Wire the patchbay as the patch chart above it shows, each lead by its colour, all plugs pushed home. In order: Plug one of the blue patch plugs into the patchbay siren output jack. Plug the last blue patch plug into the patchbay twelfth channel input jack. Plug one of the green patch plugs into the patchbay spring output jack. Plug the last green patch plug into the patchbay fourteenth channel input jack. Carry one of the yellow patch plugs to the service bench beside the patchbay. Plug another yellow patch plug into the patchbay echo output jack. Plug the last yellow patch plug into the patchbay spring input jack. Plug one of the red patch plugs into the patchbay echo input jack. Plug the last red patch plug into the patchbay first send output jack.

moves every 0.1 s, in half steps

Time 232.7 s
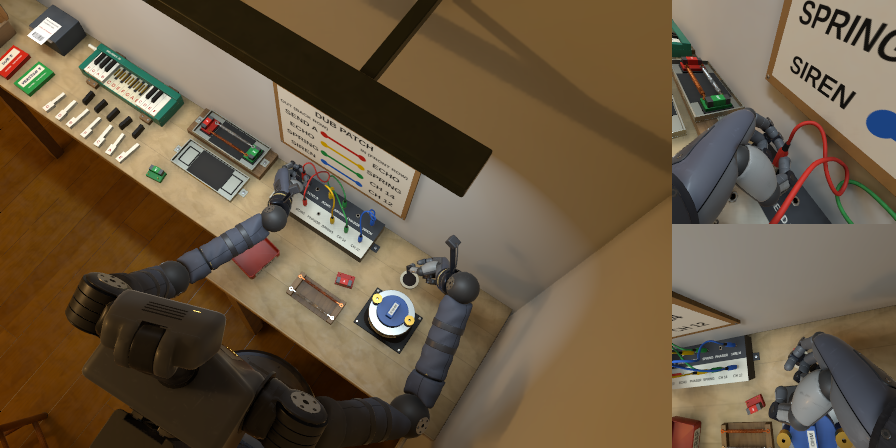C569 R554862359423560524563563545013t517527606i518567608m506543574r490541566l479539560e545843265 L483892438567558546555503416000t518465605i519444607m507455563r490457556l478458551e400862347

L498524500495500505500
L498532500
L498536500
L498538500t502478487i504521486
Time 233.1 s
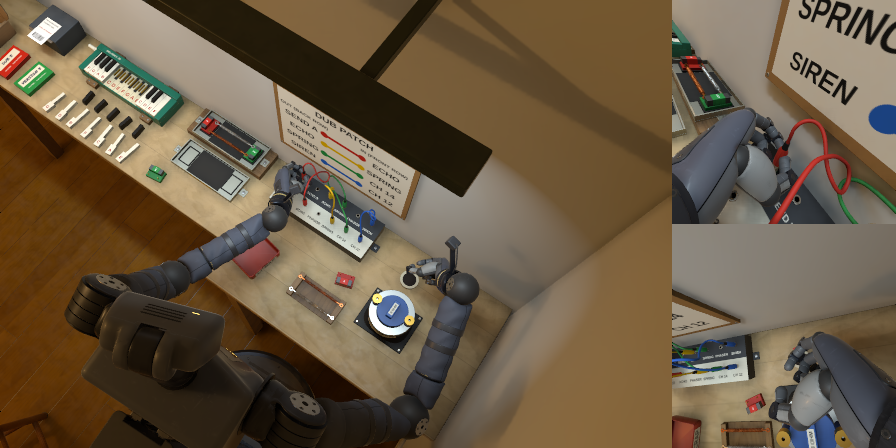C569 R554862358424560524563563546013t517527606i518567608m506543574r490541566l479539560e545843265 L483894438567559546555503416000t519465604i519444607m507455563r490457556l478458551e400862348

L498538498
hold
L498520500
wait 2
L498526500
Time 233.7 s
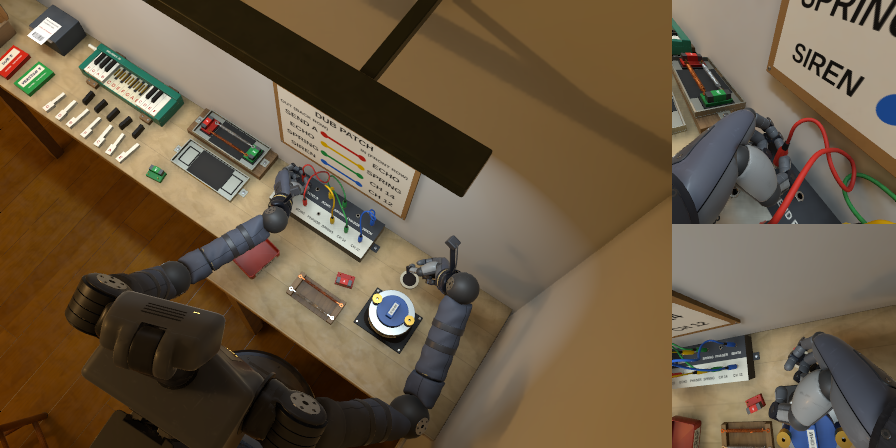C569 R554862358423560524563563545013t517527606i518567608m506543574r490541566l479539560e545843265 L483895437567559546555503416000t519464604i519444607m507455563r490457556l478458551e401862347

L498532500
hold
L498530500t501484491i503517489
L498522500t500494497i501507497
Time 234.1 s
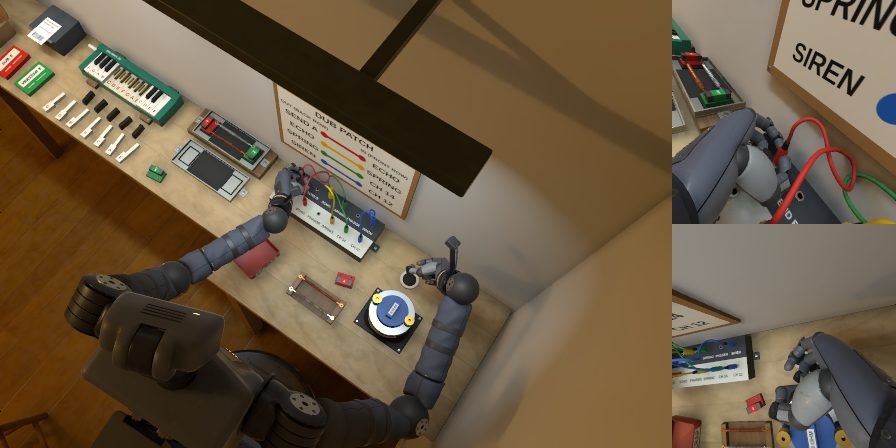C569 R554862358424560524563563546013t517527606i518567608m506543574r490541566l479539560e545843265 L483896437567559546555504416000t519464604i519444607m507455563r490457556l478458551e401862347

L498512500t500501500i500500501
L498506502t500502500i500499500
L500502502t500504501i500498500
L496498499t499504501i499497500
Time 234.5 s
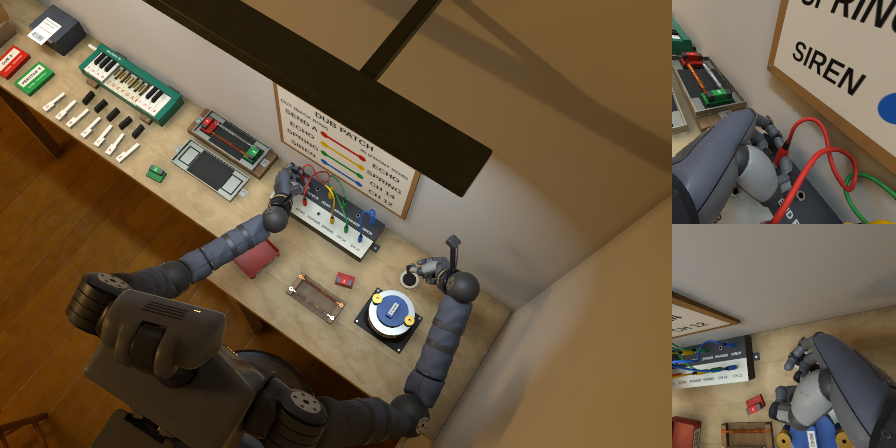C569 R554862359423560524563563545013t517527606i518567608m506543574r490541566l479539560e545843265 L483896437566560545555503416005t520468605i519441607m507455563r490457556l478458551e400862347

L493496496t498508502i499491500m500501505r500500503l500502504
L484490491t498506501i498492500m500500506r500501504l500501503
L475484483t499502501i499495500m500500506r500502507l501502506
L466478477m500500506r500501504l501501504
